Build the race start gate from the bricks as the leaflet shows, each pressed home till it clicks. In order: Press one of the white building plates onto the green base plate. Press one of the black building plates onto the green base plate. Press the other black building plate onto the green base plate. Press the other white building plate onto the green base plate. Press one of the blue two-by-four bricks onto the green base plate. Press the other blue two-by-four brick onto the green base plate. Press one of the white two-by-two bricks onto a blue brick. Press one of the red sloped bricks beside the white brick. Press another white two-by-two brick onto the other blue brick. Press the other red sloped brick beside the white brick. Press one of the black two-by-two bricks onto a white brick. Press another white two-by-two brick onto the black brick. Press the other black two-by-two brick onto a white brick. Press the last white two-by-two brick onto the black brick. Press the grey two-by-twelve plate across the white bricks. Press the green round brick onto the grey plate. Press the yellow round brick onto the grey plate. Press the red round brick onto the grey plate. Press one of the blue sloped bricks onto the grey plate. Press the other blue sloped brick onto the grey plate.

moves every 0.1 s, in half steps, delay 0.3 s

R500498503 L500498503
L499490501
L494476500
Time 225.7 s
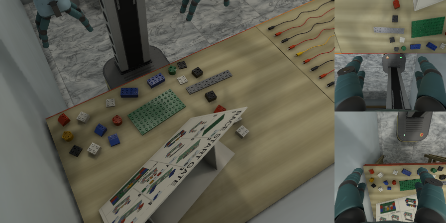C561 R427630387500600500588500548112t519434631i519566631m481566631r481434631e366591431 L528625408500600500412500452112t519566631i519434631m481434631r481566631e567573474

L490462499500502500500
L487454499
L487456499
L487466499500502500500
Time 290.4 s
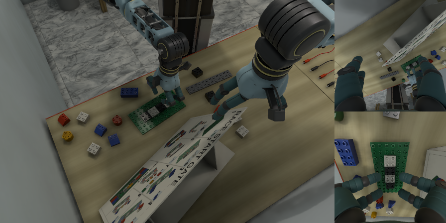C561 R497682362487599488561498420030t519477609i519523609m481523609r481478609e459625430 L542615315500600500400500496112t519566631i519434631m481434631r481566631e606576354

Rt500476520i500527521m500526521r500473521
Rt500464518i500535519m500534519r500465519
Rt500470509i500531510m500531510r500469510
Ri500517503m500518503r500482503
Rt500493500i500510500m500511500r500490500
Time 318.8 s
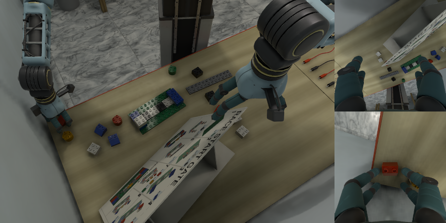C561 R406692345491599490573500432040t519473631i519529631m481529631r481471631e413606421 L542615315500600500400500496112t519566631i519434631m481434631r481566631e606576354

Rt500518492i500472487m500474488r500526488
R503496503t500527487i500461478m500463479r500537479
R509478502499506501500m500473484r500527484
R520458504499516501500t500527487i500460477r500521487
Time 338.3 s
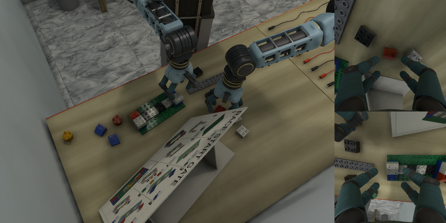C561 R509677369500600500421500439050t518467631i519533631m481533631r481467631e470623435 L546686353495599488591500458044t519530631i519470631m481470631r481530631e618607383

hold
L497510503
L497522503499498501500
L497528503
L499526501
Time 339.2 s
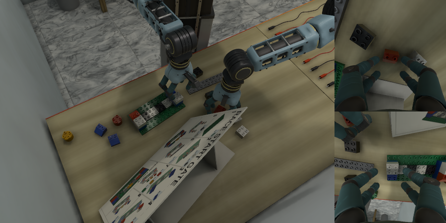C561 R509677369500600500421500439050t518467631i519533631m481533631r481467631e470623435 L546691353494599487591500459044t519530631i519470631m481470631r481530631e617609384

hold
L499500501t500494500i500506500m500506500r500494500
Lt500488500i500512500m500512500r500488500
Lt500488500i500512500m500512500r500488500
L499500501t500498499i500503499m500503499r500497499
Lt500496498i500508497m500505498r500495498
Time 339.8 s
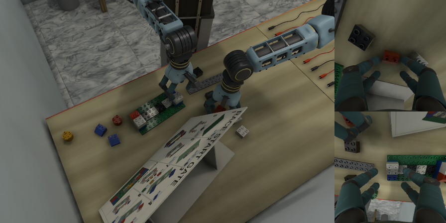C561 R509677369500600500421500439050t518467631i519533631m481533631r481467631e470623435 L546691353494599487591500459042t519529631i519471631m481471631r481529631e617609384

L497500503t500491496i500514495m500510496r500490496
L492498503t500489497i500516495m500512496r500488496
L486498501t500488496i500517494m500511496r500489496
L482498500t500489497i500518495
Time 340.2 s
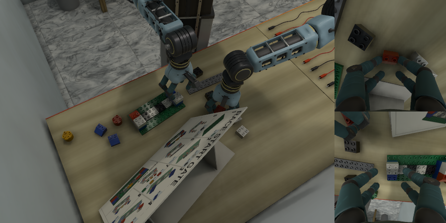C561 R509677369500600500421500439050t518467631i519533631m481533631r481467631e470623435 L546691353494599487591500459029t519522631i519477631m481480630r481520630e616609384

L482498500m500503499r500497499e487502488
L487500502
hold
hold
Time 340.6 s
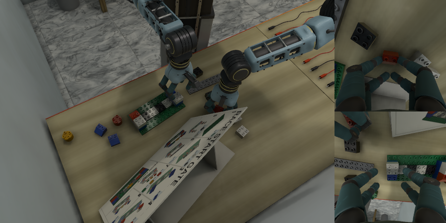C561 R509677369500600500421500439050t518467631i519533631m481533631r481467631e470623435 L544691353494599487591500459027t519521630i519478631m481492626r481508626e615610383

hold
R479494500500502500500 Lt500494499i500509498
R455490500500504500500 Lt500501500i500501500m500500499r500500499
R418486497500514500500 Lt500502500i500498500m500498500r500502500
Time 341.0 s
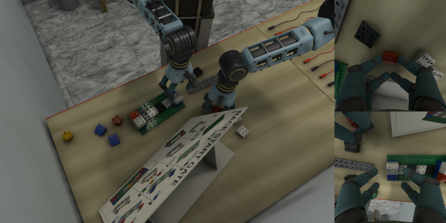C561 R509677369500600500421500439050t518467631i519533631m481533631r481467631e470623435 L543691353494599487591500459027t519521631i519478631m481493626r481507626e614610382

R391484494500526500500e461490527 L499496501t500504500i500496500m500495501r500505501
R369488494500540500500e464486529 L499480501t500510500i500490500m500484503r500516503
R359494493500550500500e472486529 L497464500500504500500t500522500i500478500m500470505r500530505
R364502494499550501500 L495460503500516500500t500518500i500482500m500471504r500529504
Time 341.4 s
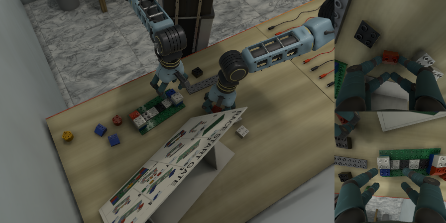C561 R500676368500600500417500444050t518467631i519533631m481533631r481467631e468623437 L543691353494599487591500459031t519523631i519476631m481492626r481508626e614610382

R375506494500544503500 L493470505500528500500i500489499m500479502r500521502
R395510495500532503500 L493490505500526500500i500496499m500489500r500512500
R416512495500520503500 L496504502500518500500m500494500
R438512498499510501500
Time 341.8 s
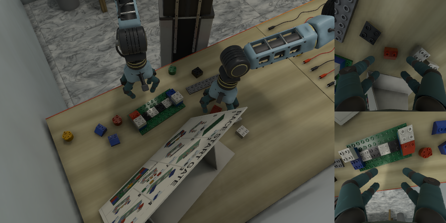C561 R475675367501600500405501469050t518467631i519533631m481533631r481467631e462621442 L542686353493599487589500454068t519543631i519458632m481464631r481535631e615608381

R456508498499506501500 L499504501
R476504500
hold
L500500503
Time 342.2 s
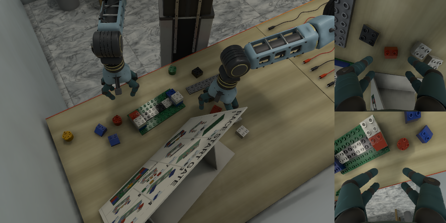C561 R461677366501600500402501481050t518467631i519533631m481533631r481467631e460620442 L541686353492599488584500445072t519544631i519456631m481457631r481543631e615607380

hold
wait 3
L501518501t500488500i500512500m500512500r500487500
L504536501
L503536503t500488500i500512500m500512500r500488500
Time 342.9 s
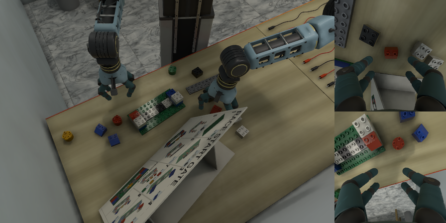C561 R459677366500600500402500482050t518467631i519533631m481533631r481467631e459620442 L541686353492599488584500445072t519544631i519456631m481456631r481543631e615608380

L501524501t500488500i500512500m500512500r500488500
Lt500488500i500512500m500512500r500488500
Lt500488500i500512500m500512500r500488500
L500500503t500495500i500511500r500493500
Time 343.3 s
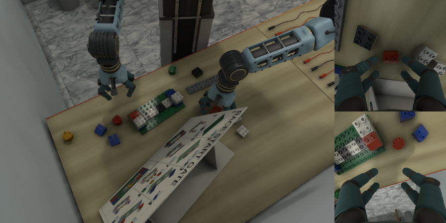C561 R459677366500600500402500482050t518467631i519533631m481533631r481467631e459620442 L542691353492599488584500445048t519531631i519468631m481468631r481531631e614609381

Lt500499500i500501500m500506500r500495500
Lt500494498i500508497m500507498r500494498
L501498501t500483493i500523490m500521490r500479491
L499478501t500474488i500536481m500532482r500468482
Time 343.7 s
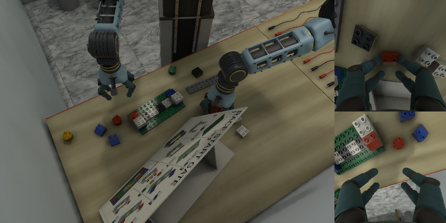C561 R459677366500600500402500482050t518467631i519533631m481533631r481467631e459620442 L542692353492599488584500445028t519521632i519477632m481480631r481519631e614609381

L493456505500508500500t500474487i500538479m500528482r500472482
L474442514500534500500t500475489m500520488r500480488
L453438526500564500500t500476490i500537481m500519489e489478464
L436444537500586500500r500481489e473478452
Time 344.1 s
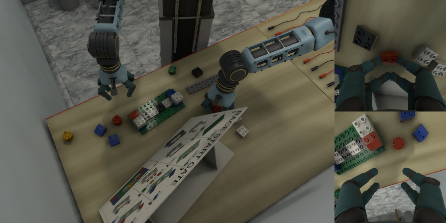C561 R459677366500600500402500482050t518467631i519533631m481533631r481467631e459620442 L542690353492599488584500445025t519519630i519478631m481495626r481505626e614609381

L429454541500598500500t500477490m500518489
L425464543500602500500i500536481r500482489
L425470543500602500500t500478491i500535483m500517490r500483490
L425474543500602500500i500534483m500516490r500484490
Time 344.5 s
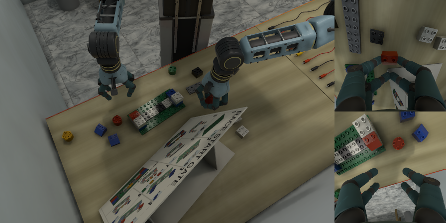C561 R459677366500600500402500482050t518467631i519533631m481533631r481467631e459620442 L533680358488599492556500417025t519519630i519478631m481495626r481505626e613606376

L425478543500604500500t500479492m500516491r500484491
L425484543500604500500e418482454
L426490544500602500500i500533484m500515491r500485491
L430498543500596500500
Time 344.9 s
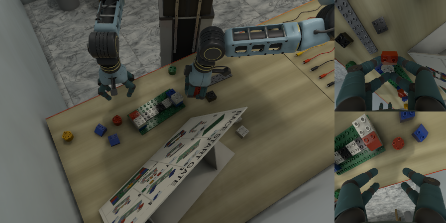C561 R459677366500600500402500482050t518467631i519533631m481533631r481467631e459620442 L520675366486599500495500400025t519519630i519478631m481495626r481505626e603603368

L437508538501586501500t500480492i500532485m500514492r500486492
L454528528501564501500
L471544517501542501500
L486548509499520501500
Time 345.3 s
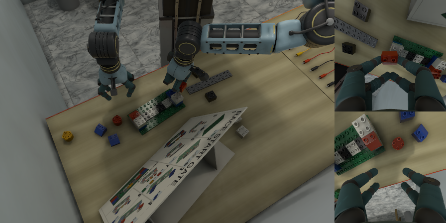C561 R459677366500600500402500482050t518467631i519533631m481533631r481467631e459620442 L506674373490599508438500422025t519519630i519478631m481495626r481505626e588601360

L496540504499508501500
L502524504
hold
Lt500481493i500531486m500513493r500487493
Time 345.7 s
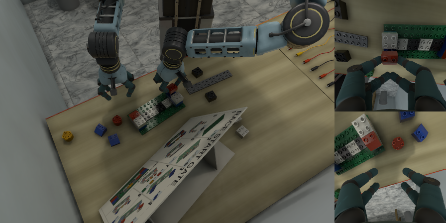C561 R459677366500600500402500482050t518467631i519533631m481533631r481467631e459620442 L501681376492599511420500440025t519519630i519478631m481495626r481506626e578602361

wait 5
Li500530486m500512493
L503500500
hold
hold
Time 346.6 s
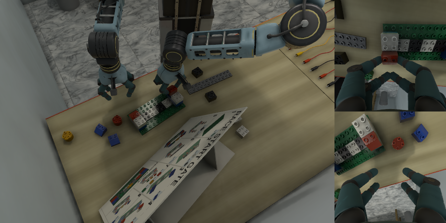C561 R459677366500600500402500482050t518467631i519533631m481533631r481467631e459620442 L501683376492599511420500440025t519519631i519478631m481495626r481506626e577603362

hold
L501502501501500499500
L503504500503502497500
L503506500
L504506498
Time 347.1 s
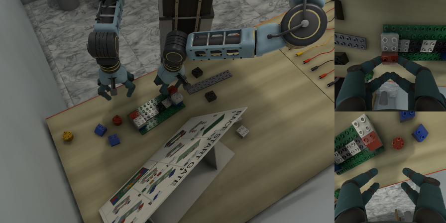C561 R459677366500600500402500482050t518467631i519533631m481533631r481467631e459620442 L501683376492599511420500440025t519519631i519478631m481495626r481506626e578603362

hold
hold
hold
hold
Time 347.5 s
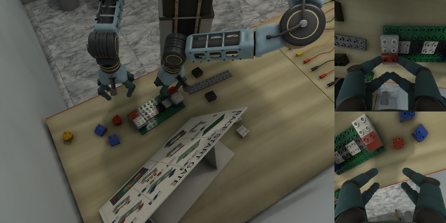C561 R459677366500600500402500482050t518467631i519533631m481533631r481467631e459620442 L502684376493599513419502441025t519519631i519478631m481495626r481506626e577603362

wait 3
L500504503
L500510503
L500516503
L501518501
L501522501
L501520501
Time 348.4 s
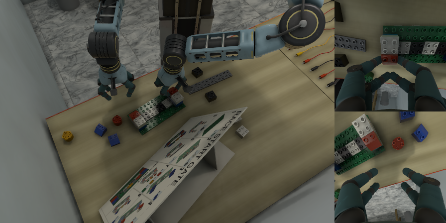C561 R459677366500600500402500482050t518467631i519533631m481533631r481467631e459620442 L502685376493599513419502441025t519519631i519478631m481495626r481506626e577604362

L503518503
L503518503t500480492i500533486m500515492r500485492
R500500500 Lt500479491i500534484m500516490r500484490
Lr500483490
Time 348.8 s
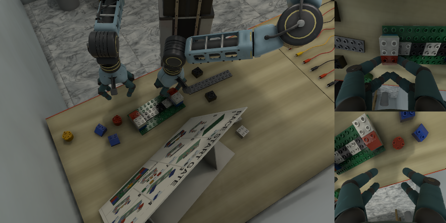C561 R459677366500600500402500482050t518467631i519533631m481533631r481467631e459620442 L502687376493599512419502441025t519519630i519477631m481495626r481506626e576604363

Lt500478491i500535484m500517490
Li500536483m500518489r500482489
Lt500477490i500537482r500481488
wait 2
L503512503t500488496i500520494m500510495r500490495
L503508503t500501500i500501500m500501500r500501500
L503504503t500502500i500498500m500498500r500502500
L503498503t500504500i500496500m500496500r500504500
Lt500510500i500490500m500483502r500516502
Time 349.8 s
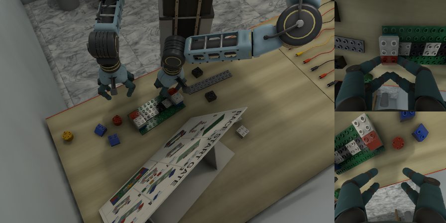C561 R459677366500600500402500482050t518467631i519533631m481533631r481467631e459620442 L502687376494599511419502441025t518518630i519477630m481495626r481505626e576604363

L501494501t500525501i500477500m500469504r500530504
Lt500520501i500481500m500469504r500530504
L501494501i500490500m500477502r500522502
L501476501r500512500
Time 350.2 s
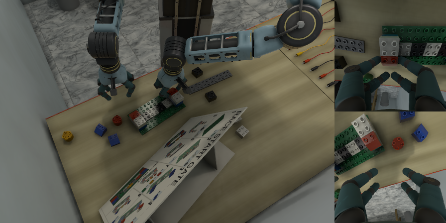C561 R459677366500600500402500482050t518467631i519533631m481533631r481467631e459620442 L502687376493599512419502441035t518524630i519473631m481489627r481512627e577604363

L506456502m500494500r500506500
L531444504500504500500
L565446502500508500500r500502500
L603464501499514501500
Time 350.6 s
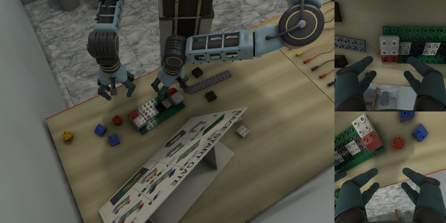C561 R459677366500600500402500482050t518467631i519533631m481533631r481467631e459620442 L502685376493599513419502441072t518544631i519456631m481459631r481541631e577604362

L631486503499518501500
L638508504499518501500
L626524505500518500500e602470518
L600538505500514500500e572480518
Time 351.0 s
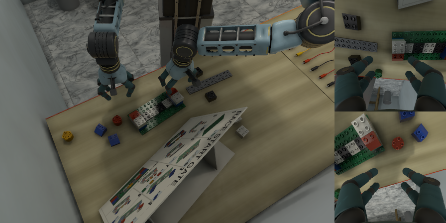C561 R459677366500600500402500482050t518467631i519533631m481533631r481467631e459620442 L511676376493599512417501444072t518544631i519456631m481457631r481543631e588599359

L570544503501510499500e544492517
L540544503
L518536500
L506522502
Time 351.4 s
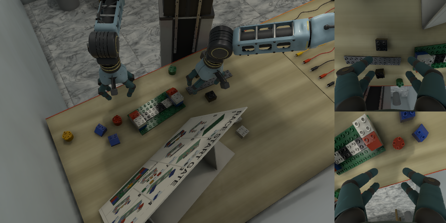C561 R459677366500600500402500482050t518467631i519533631m481533631r481467631e459620442 L534679376493599512412499453072t518544631i519456631m481457631r481544631e607594362

hold
hold
hold
hold
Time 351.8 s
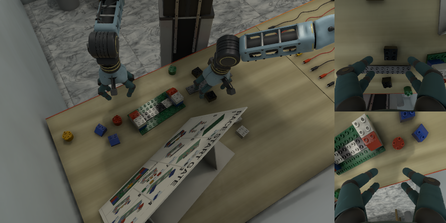C561 R459677366500600500402500482050t518467631i519533631m481533631r481467631e459620442 L539686376494599513411500455072t518544631i519456631m481457631r481544631e609595364

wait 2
L499518501t500488500i500512500m500511500r500488500
L500534500499502501500
L501536501t500488500i500512500m500511500r500489500
L501524501t500488500i500512500m500512500r500488500
L500512503t500488500i500512500m500512500r500488500
